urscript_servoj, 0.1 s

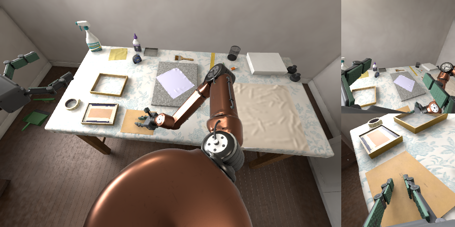R joints 62 65 -112 119 -20 -44 -69, 537 -172 26, 69 31 -66, 42 -91 1, 34. L joints 61 52 -24 100 -75 46 -27, 585 7 577, 37 -92 -14, -92 -36 -13, 138. Torso joints 492. Camera 49 -43 916, 39 -32 -86, -64 -77 0
servoj([1.0740, 1.1287, -1.9542, 2.0733, -0.3576, -0.7721, -1.2000]) # right
rq_move(192) # right
servoj([1.0606, 0.9000, -0.4110, 1.7480, -1.3117, 0.8096, -0.4760]) # left
rq_move(0) # left
set_torso([0.492])

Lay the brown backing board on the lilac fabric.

servoj([1.0638, 1.0871, -1.9733, 2.1178, -0.3417, -0.8486, -1.2133]) # right
rq_move(194) # right
servoj([1.0618, 0.8996, -0.4110, 1.7464, -1.3112, 0.8103, -0.4763]) # left
